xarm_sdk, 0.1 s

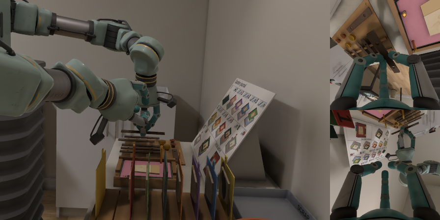R 460 -81 1018, 54 79 -29, -48 56 67, 17, tips 0 -17 147, 14 9 147, -14 8 146. L 482 146 913, 2 28 -96, -8 -96 -28, 11, tips 0 18 146, 6 -10 144, -6 -10 144. Base. Camera 414 -905 1168, 12 98 -18, 99 -11 6
right.set_servo_cartesian([459.7, -81.4, 1018.5, 113.0, 42.9, 162.1])
right.set_gripper_position(100)
right.move_thumb(0.0, -16.8, 146.5)
right.move_index(13.8, 8.5, 146.7)
right.move_middle(-13.9, 8.1, 146.4)
left.set_servo_cartesian([481.7, 145.9, 912.7, -163.6, 0.2, -4.7])
left.set_gripper_position(67)
left.move_thumb(0.0, 17.8, 146.2)
left.move_index(6.4, -9.6, 143.6)
left.move_middle(-6.3, -9.5, 143.6)
base.move(0.0, 0.0, 0.0)

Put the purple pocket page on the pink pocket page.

right.set_servo_cartesian([481.8, -124.5, 1026.0, 118.7, 49.6, 174.2])
right.move_thumb(0.0, -17.1, 146.8)
right.move_index(13.1, 8.0, 146.3)
right.move_middle(-14.0, 8.1, 146.3)
left.set_servo_cartesian([484.8, 130.2, 914.0, -162.2, 0.0, -4.8])
left.set_gripper_position(0)
left.move_thumb(0.0, 8.0, 142.1)
left.move_index(4.3, -2.5, 140.7)
left.move_middle(-4.3, -2.5, 140.8)
base.move(-0.2, -0.1, 0.0)
